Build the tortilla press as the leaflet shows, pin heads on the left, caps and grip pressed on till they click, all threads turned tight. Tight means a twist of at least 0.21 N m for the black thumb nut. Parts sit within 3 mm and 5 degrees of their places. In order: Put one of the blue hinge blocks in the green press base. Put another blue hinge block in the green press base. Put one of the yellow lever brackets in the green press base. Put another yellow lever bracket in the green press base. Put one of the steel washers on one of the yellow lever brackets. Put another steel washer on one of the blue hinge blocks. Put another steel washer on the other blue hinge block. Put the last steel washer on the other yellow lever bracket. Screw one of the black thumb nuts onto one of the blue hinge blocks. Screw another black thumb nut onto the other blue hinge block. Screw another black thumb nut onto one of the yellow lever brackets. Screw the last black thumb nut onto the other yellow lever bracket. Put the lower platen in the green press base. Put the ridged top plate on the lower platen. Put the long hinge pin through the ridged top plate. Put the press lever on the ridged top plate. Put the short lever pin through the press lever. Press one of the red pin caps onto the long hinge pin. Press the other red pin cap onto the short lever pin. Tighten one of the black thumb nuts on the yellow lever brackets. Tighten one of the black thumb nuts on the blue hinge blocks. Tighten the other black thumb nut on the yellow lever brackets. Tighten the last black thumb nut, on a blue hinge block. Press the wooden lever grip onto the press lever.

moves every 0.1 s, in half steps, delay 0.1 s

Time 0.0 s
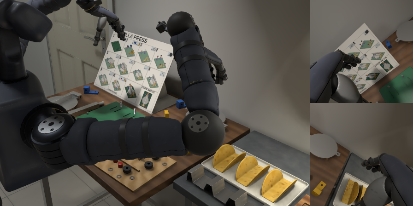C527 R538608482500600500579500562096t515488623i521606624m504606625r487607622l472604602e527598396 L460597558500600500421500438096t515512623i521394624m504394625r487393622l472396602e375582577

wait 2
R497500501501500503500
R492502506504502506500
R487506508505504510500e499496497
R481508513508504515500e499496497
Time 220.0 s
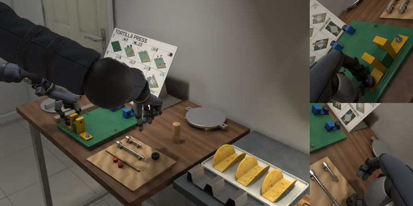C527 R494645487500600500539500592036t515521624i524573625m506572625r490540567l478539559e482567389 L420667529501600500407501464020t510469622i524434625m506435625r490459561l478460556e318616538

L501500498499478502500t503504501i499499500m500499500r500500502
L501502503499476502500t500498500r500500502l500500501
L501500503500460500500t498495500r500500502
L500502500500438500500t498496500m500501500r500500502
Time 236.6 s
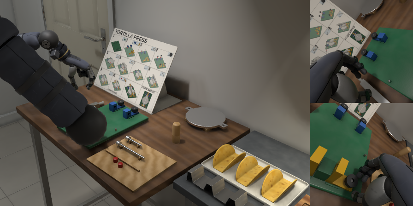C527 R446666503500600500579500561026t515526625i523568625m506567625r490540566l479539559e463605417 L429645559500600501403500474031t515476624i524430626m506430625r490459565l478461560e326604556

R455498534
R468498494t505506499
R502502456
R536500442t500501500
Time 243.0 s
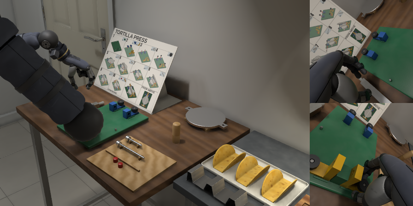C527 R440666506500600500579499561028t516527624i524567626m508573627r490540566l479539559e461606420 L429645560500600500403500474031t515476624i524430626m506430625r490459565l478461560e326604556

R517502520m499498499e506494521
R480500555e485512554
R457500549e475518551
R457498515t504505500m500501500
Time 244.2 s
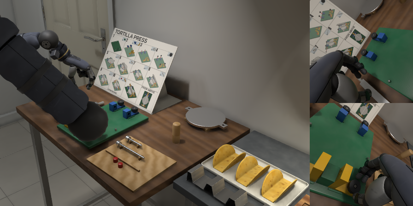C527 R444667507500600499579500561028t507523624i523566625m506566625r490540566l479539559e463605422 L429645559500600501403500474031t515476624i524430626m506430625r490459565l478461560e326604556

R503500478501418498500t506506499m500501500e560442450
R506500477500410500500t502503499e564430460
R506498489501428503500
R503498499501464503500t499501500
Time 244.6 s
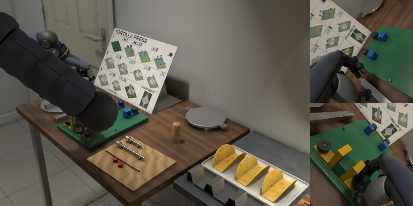C527 R441667507501600500538500592025t517527624i523567625m506567625r490540566l479539559e472596417 L429645559500600500403500474031t515476624i524430626m506430625r490459565l478461560e326604556

R499500502500490500500
Rt498501500
hold
Rt499501500i500495500m500495500
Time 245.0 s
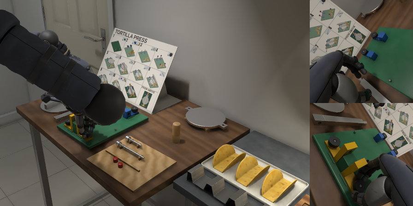C527 R442666507501600500523500597027t516526624i523567625m506567625r490540566l479539559e475592416 L429645559500600500403500474031t515476624i524430626m506430625r490459565l478461560e326604556

hold
Ri500494500m500495500
Rt500502499i500499499m500499499
Rt501514496i499495498m500495497r500501499l500500499
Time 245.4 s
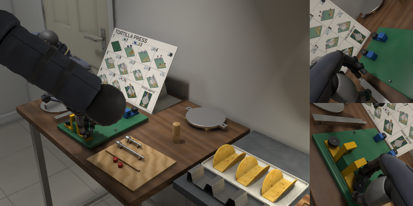C527 R442666507500600500523500597023t515526625i524564626m506564626r490540566l479539559e475592416 L429645559500600500403500474031t515476624i524430626m506430625r490459565l478461560e326604556

Rt503526492i499490496m500490495r500500497l500500497
Rt504532488i498486495m499486494
Ri498486495r500500497l501501497
R499498502500516500500i497485495m499485494r500500497l501501498
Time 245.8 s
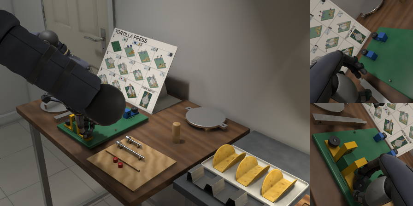C527 R442667506500600500523500597019t515529624i524563625m506564625r490540564l479539557e475592416 L429645559500600500403500474031t515476624i524430626m506430625r490459565l478461560e326604556

R499500504500546500500r500500497l501501498
R499500504500574500500r500500497l500500498e453554514
R499500502500590500500
R502500501498596499500t509530488i498488495r500501497l500500498
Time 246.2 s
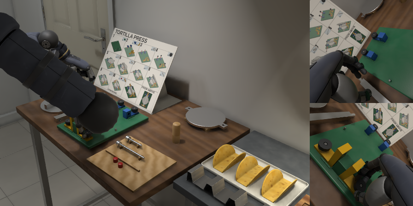C527 R441667507500600500551500586018t511529624i523561625m505564625r491540560l479540554e469599417 L429645559500600500403500474031t515476624i524430626m506430625r490459565l478461560e326604556

R504500499498594499500i498490496m500483492l500501498e433556545
R503500497499584497500
R502500494499570497500t509528489r499501499l500501499
R502500494498548499500
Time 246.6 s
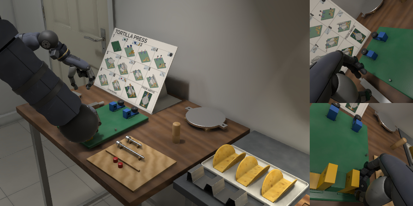C527 R441667508500600500593500537016t511531623i523558624m507566626r491541558l479541552e455611426 L429645560500600500403500474031t515476624i524430626m506430625r490459565l478461560e326604556

R502500492498522499500
Rt512528489i499492497m498480491r500501499l500501499
hold
Rt513528489r500501499
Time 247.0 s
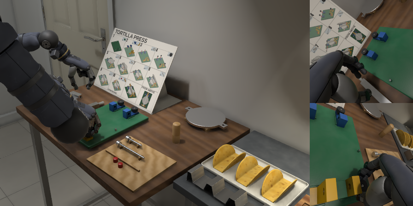C527 R442667508500600500599500516016t510531623i523558624m508566626r490542557l478542551e450614430 L429645560500600500403500474031t515476624i524430626m506430625r490459565l478461560e326604556

R501500498500500500500
Rt514528489m497479491r500501499
hold
hold
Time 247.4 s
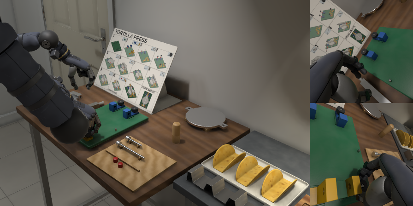C527 R442667508500600500599499516016t511531623i524558624m508566626r490542556l478542551e450614430 L429645559500600500403500474031t515476624i524430626m506430625r490459565l478461560e326604556

R500500500
Rt514529488m497479490
hold
R501500498
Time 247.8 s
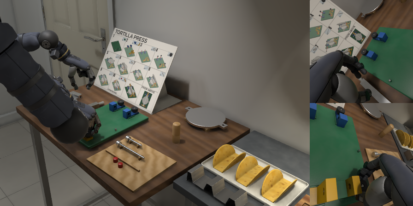C527 R442667508500600500599500516016t512531623i524558624m507566626r490543555l478542551e450614430 L429645559500600500403500474031t515476624i524430626m506430625r490459565l478461560e326604556

R501500498500500500500t510521493i499495498m500485494
R500500494500494500500t503506499i500498500m501496499
R501498492500488500500t499499500i500501500m501501500
R500500494499484502500t499498500i500502500m501502500
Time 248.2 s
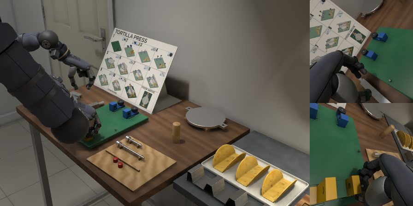C527 R442667508500600500598500519017t513530624i524559624m505566626r490543555l478542551e450613429 L429645559500600500403500474031t515476624i524430626m506430625r490459565l478461560e326604556

R500500494499482502500t499497500i499503500m500503500
R501500496500482500500t499496500i500505500m500504500r500500501
R501500498500480500500t501495500i499507500m500504500r500499502l500499501
R498500499500478500500t502497500i500508500m500500499r500498506l500498503
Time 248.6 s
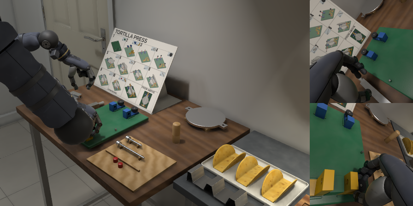C527 R442667507500600500595500531024t512527624i524563625m506570626r490543556l478542551e453612426 L429645559500600500403500474031t515476624i524430626m506430625r490459565l478461560e326604556

R500500500500472500500i500505501r500499504l501498506
R500500500500452500500r500499506l500499503e542472476
R501500498500432500500r500499505l501498503
R501500498500422500500t501500501r500499505l501498503
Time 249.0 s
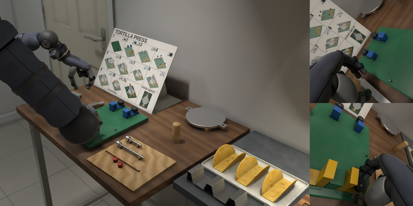C527 R442667507500600500585500553031t514524624i524570625m506570625r490541561l478540555e459608423 L429645559500600500403500474031t515476624i524430626m506430625r490459565l478461560e326604556

R501500498499420502500r500500502l501499504e558444471
R499498497501420503500r500500501
R500498500502428501500m501500500
R500498500502456501500
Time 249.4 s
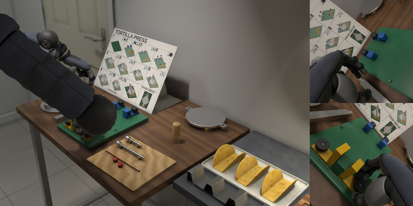C527 R442667507500600499541500591031t515524625i524570626m506570625r490540565l479539559e471597416 L429645559500600501403500474031t515476624i524430626m506430625r490459565l478461560e326604556

hold
R498500499499498502500
hold
R500500500
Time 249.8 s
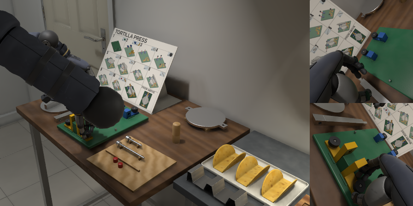C527 R442667507500600500523500597031t515524625i524570626m507570625r490540566l479539559e474593415 L429645559500600500403500474031t515476624i524430626m506430625r490459565l478461560e326604556

Rt500506500i500494500m500496501
hold
Rt500506500i500494500m500495500
Rt500500499i500494500m500494500
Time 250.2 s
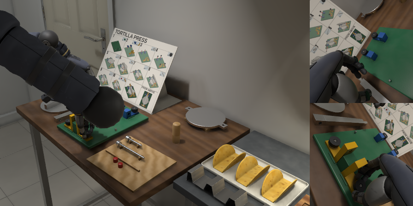C527 R442667506500600500523500597024t515527625i524565626m507567626r490540566l479539559e474593415 L429645559500600500403500474031t515476624i524430626m506430625r490459565l478461560e326604556

Ri500494500m500494500
Ri500493499m500499499
Rt500510498i499496499m499496498
Rt502523494i498493497m499492496r500500498l500500498
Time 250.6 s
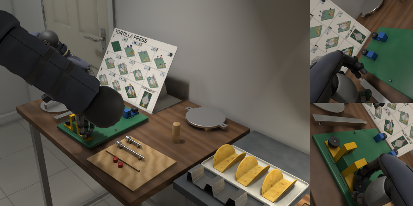C527 R442667507500600500523500597022t515526624i524561626m507564626r490540566l479539559e474593415 L429645559500600500403500474031t515476624i524430626m506430625r490459565l478461560e326604556

Rt503533488i497488495m499486494r500500497
Rt503532487i498485494m499486493l501500497
R500500500501506498500i498484494m499484493r500500497l501501497
R500500500500534500500t502527490i498486495m500486494r500500497e482524505
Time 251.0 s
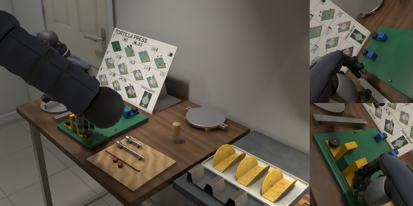C527 R442667506500600500523500597017t516530624i524561626m506563625r490540563l479539557e474593415 L429645559500600500403500474031t515476624i524430626m506430625r490459565l478461560e326604556

R502500501500566500500t502530488i497485494m500485493l500500498
R502500501498586499500m500484493r500500497l500500498e444560522
R504500499499594497500t507530488l500500498
R507500498499596497500t511530488i497488495m498481491r500501497l500501498e431556543
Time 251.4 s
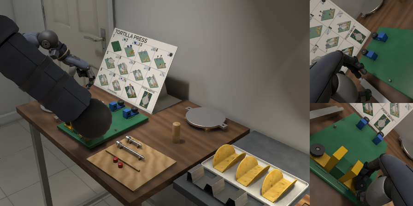C527 R441667507499600500566501575016t508531623i524558625m508566626r491540560l479539554e467602418 L429645559500600500403500474031t515476624i524430626m506430625r490459565l478461560e326604556

R508500496499590497500t515530488m497480491l500501498
R506500494498576499500t518529488i498491496m497478490
R504498493498560499500t520529488r499501499l500501499
R505498491498534499500t522529489r499501499l500501499
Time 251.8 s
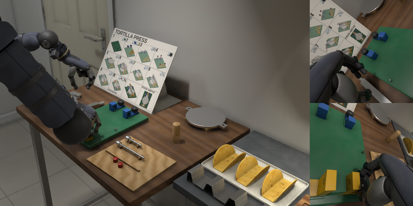C527 R441667508499600501597501525014t503533622i524555624m508567626r491541557l479541552e452612426 L429645560500600500403500474031t515476624i524430626m506430625r490459565l478461560e326604556

hold
Rt524529488m496476489r500501499
hold
R501500496500500500500t526530488r500502499
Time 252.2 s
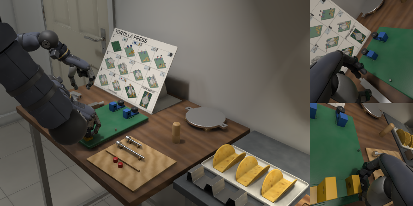C527 R441667508500600501599500516014t508533623i525555624m506567626r490542556l478542551e449614429 L429645560500600500403500474031t515476624i524430626m506430625r490459565l478461560e326604556

Rt511527488
Rt494518492i498491497m502481492
Rt493516493
hold
